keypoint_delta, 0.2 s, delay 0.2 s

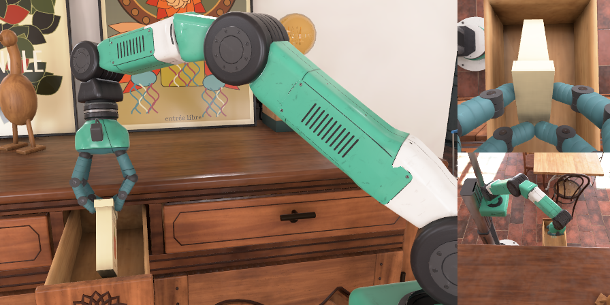R -219 299 725, 6 95 -29, -98 0 -20, 26, tips 19 -20 147, 18 21 146, -18 7 142, -18 -7 142. Camera 1480, 0 27 96, 100 0 0

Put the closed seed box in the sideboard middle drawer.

R482556525486500500513500505t499505499i503492498m500508502r500493503
